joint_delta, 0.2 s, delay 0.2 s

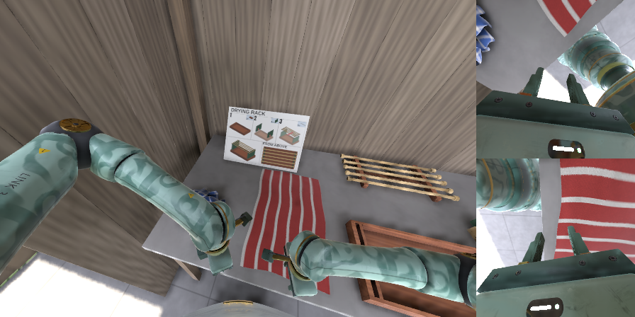R joints 34 45 -81 133 74 -112 30, 217 -157 76, 0 0 -100, 100 1 0, 47. L joints 91 15 -119 128 92 -82 71, 250 52 156, 1 1 -100, -94 -34 -1, 47. Torso joints 444. Base. Head 0 44. Camera 117 0 665, 72 0 -69, 0 -100 0

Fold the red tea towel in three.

R500500501499500501498490 L401518422484340518355490
